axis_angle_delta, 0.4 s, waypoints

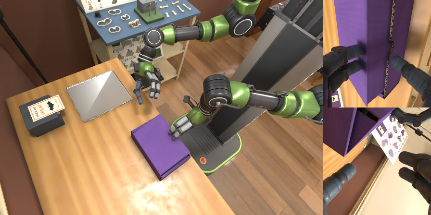R 470 -161 928, 41 88 -25, -47 43 77, 56, tips 0 -37 146, 12 36 147, -12 36 146. L 434 10 882, 62 -3 -79, -79 3 -62, 36, tips 0 27 146, 12 -27 146, -12 -27 147. Base. Camera 680 145 1486, -36 -37 -86, -82 56 11

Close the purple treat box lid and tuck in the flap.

right position: 6.2 -6.4 0.4; rotation: 0.18 0.47 -0.86 28.6; gripper: 5.5; thumb: 0.0 0.0 0.0; index: 0.0 0.1 0.0; middle: 0.0 0.0 0.0
left position: -0.7 0.0 -3.1; rotation: 0.09 1.00 -0.01 4.6; gripper: 3.5; thumb: 0.0 0.0 0.0; index: 0.0 0.3 -0.1; middle: 0.0 0.2 -0.1
base: 0.0 0.0 0.0
